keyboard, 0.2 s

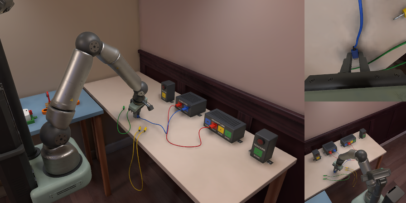R -99 679 1133, -15 92 37, -60 21 -77, 17. Camera 698, 0 46 89, 100 1 0

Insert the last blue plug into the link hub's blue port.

> d1 s1 k1 x4
